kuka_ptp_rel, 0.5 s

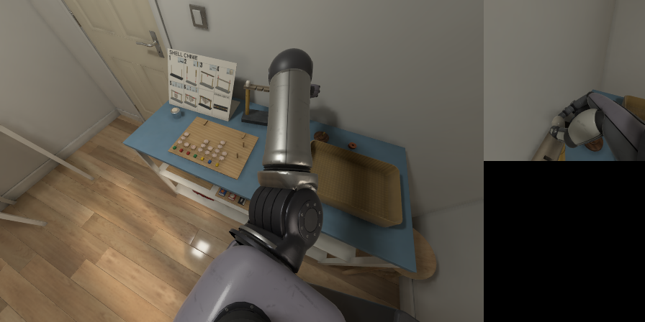R joints 133 51 -50 69 96 31 4, 222 -793 1028, 28 -72 -64, -92 -39 4, 7, tips 14 26 104, 14 54 105, 5 37 56, -8 35 50. Torso joints 834. Base. Head -55 58. Camera 90 -59 1492, 30 -43 -85, -82 -57 0

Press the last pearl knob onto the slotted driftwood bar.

PTP_REL {A1 -3.27, A2 2.51, A3 3.50, A4 -3.23, A5 -0.33, A6 0.73, A7 -0.23}
GRIP(0.0)
SET_index({index_x -0.2, index_y -0.6, index_z -1.0})
SET_middle({middle_x 0.0, middle_y 0.0, middle_z -1.8})
SET_ring({ring_x 0.0, ring_y 1.0, ring_z -1.4})
